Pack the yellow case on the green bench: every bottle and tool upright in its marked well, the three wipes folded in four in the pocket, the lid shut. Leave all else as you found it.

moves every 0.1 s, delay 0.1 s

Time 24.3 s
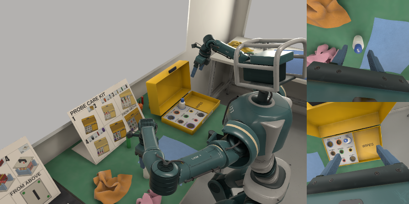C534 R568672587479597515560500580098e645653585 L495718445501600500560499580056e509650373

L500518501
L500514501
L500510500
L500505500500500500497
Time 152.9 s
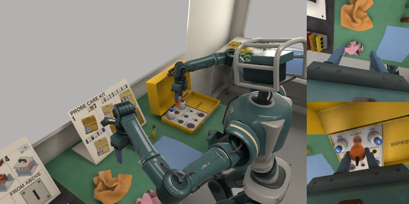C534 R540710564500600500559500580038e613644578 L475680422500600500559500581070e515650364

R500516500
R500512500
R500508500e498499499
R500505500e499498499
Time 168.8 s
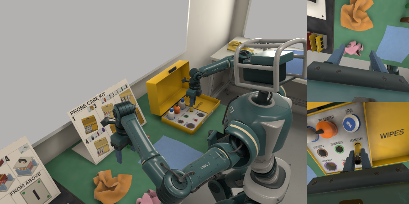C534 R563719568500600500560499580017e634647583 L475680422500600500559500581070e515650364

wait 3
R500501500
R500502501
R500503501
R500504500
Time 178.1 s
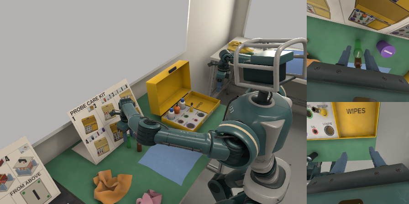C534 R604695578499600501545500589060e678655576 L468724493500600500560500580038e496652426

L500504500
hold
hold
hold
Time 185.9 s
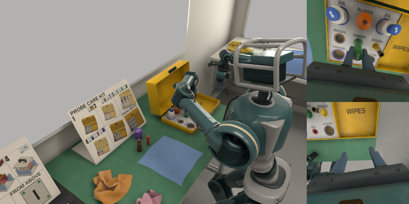C534 R604695578499600501545500589060e678655576 L552717553500600500560500580023e534649482

L500503500
L500504500
L500505501
L501505501
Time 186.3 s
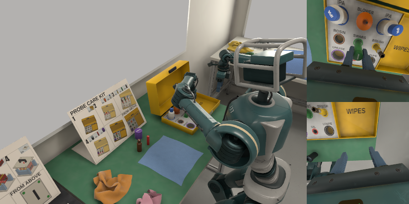C534 R604695578499600501545500589060e678655576 L552719554500600500560500580023e534650482

L501506500
L500506500
L499506500
L500506500
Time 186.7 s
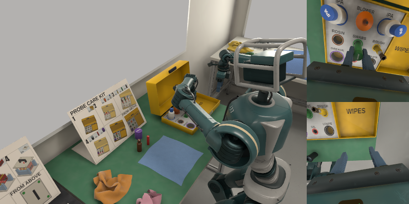C534 R604695578499600501545500589060e678655576 L552721554500600500560500580023e534651482

L500506500
L500505500
L500503500
L500502500
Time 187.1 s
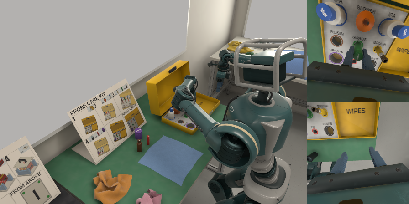C534 R604695578499600501545500589060e678655576 L552723554500600500560500580023e534653482

L500502500
hold
hold
hold
L500500500500500499515
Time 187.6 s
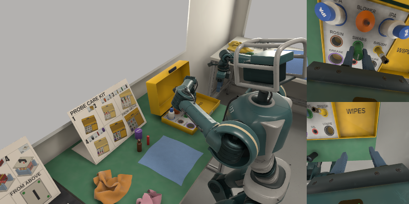C534 R604695578499600501545500589060e678655576 L552724554500600500560500580023e534653482

hold
L500500500500500500500
hold
hold
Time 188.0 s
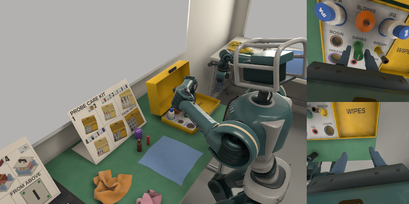C534 R604695578499600501545500589060e678655576 L552724554500600500560500580038e534653482

hold
L500498500
L500495500
L500490500500500501500
L499485499
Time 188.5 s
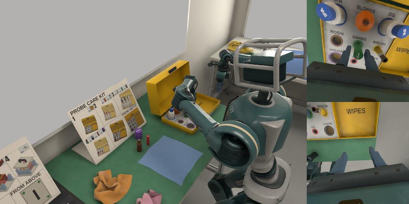C534 R604695578499600501545500589060e678655576 L552722554500600500560500580038e534652482

L500481499
L500477500
L500475500
L498475498
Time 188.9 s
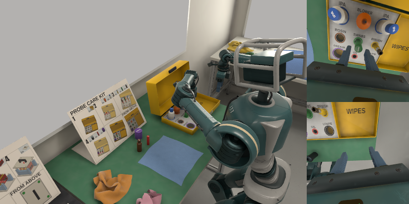C534 R604695578499600501545500589060e678655576 L552712553499600501560500580038e534647481

L492477492
L485481486e486483486
L478489480
L474496475500500500503
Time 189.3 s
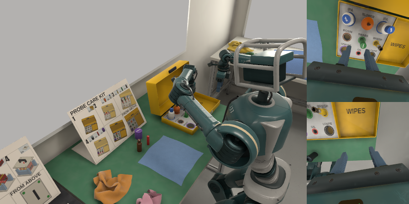C534 R604695578499600501545500589060e678656576 L546704548499600501560500580038e528640475

L472499473
L471499472
L471499473
L471500473
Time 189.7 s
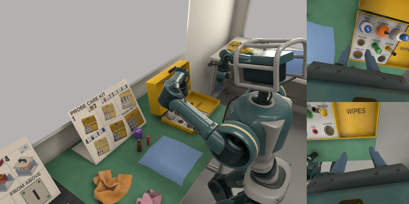C534 R604695578499600501545500589060e678656576 L533703536499600501560500580041e516638463

L471500473
L472499473e483496472
L472499473499500500503e485496472
L471499472e485498471
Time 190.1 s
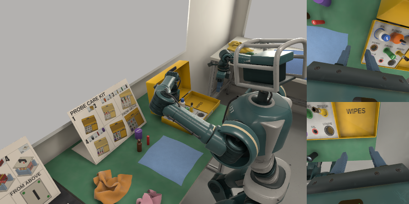C534 R604695578499600501545500589060e678656576 L521703524499600501560500580041e508636451

L471500472e486500470
L472499473e488501471
L472499473e490500471
L471499473e491501471
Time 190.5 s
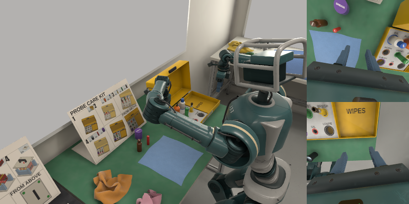C534 R604695578499600501545500589060e678655576 L508703511500600500560500580044e502636437

L471500473e492503471
L471500472500500500504e494501472
L471499472
L472499473
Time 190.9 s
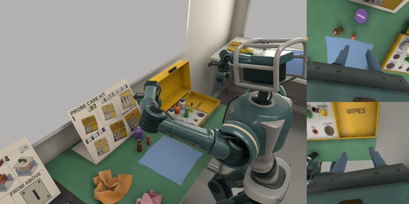C534 R604695578499600501545500589060e678655576 L495703499500600501560499580048e499637425

L472502473
L473505475
L480511481
L487518488
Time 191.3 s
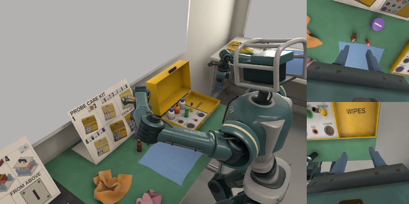C534 R604695578499600501545500589060e678655576 L484705489500600501560499580048e498641415

L493522495
L498522498
L500519500
L500515500
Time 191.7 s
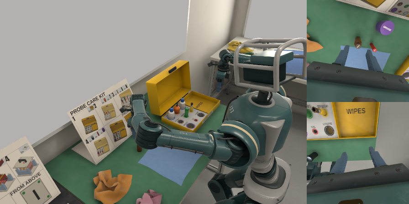C534 R604695578499600501545500589060e678655576 L483714487500600500560500580048e497645415

L500510501
L500505500
L500502500
hold
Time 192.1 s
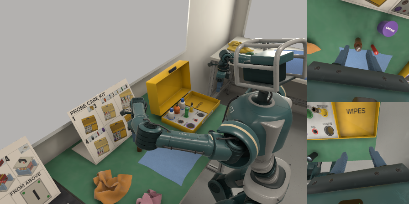C534 R604695578499600501545500589060e678655576 L483717487500600500560500580048e496646415

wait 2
L500501500
L500503500
L501506500
L502508500e500499503
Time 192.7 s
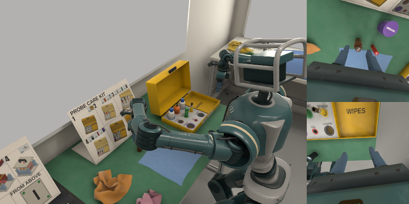C534 R604695578499600501545500589060e678655576 L483718487500600500560500580048e496647415

L502511500499500499500
L501512500499500500497
L500514500500500500500
L500514500
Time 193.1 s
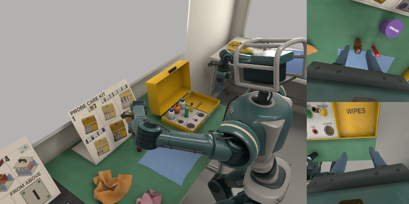C534 R604695578499600501545500589060e678655576 L483723487500600500560500580045e496648417

L500512500
L500509500500500500497
L500506500
L500503500
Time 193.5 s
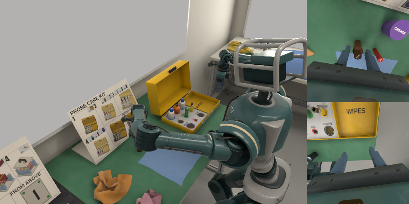C534 R604695578499600501545500589060e678655576 L484728487500600500560500580042e496650417

L500502500
hold
hold
hold
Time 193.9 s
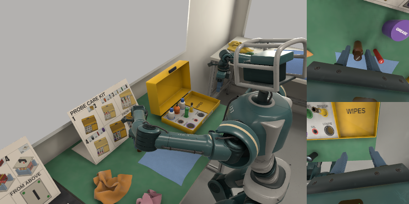C534 R604695578499600501545500589060e678655576 L484729487500600500560500580042e496650417

L500499500500500500497
hold
L500500500500500500497
hold
L500500500500500500497
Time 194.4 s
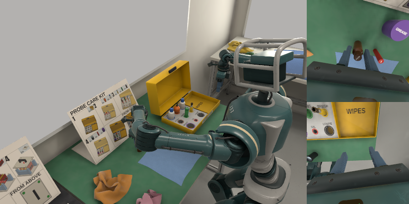C534 R604695578499600501545500589060e678655576 L484729487500600500560500580036e496650417

hold
L500500500500500500497
hold
L500500500500500500497
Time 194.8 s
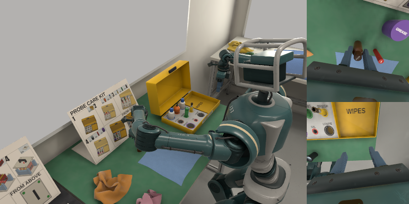C534 R604695578499600501545500589060e678655576 L484729487500600500560500580030e496650417

hold
L500500500500500500497
hold
hold
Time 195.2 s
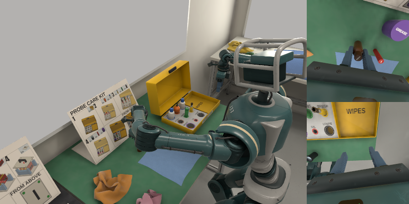C534 R604695578499600501545500589060e678655576 L484729487500600500560500580026e496650417

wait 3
L500497500
L500494500
L500488500
L500482499
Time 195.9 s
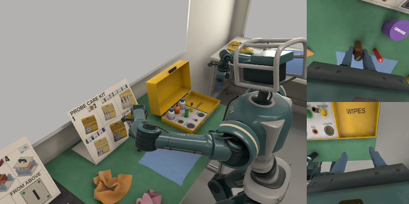C534 R604695578499600501545500589060e678655576 L484726487500600500560500580026e496649417

L500476500
L501472500
L502470501
L505471503
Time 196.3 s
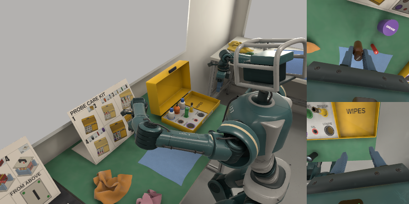C534 R604695578499600501545500589060e678655576 L484714487500600500560500580026e497644415

L515477510e503487508
L525483517e504486514
L530492521
L532498522
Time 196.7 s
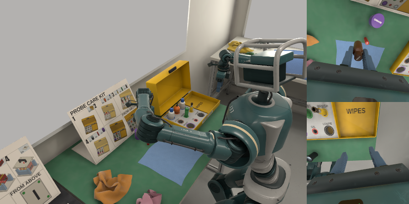C534 R604695578499600501545500589060e678656576 L493707494500600500560500580026e498639420

L533500522
L534500523
L534501523
L533501523
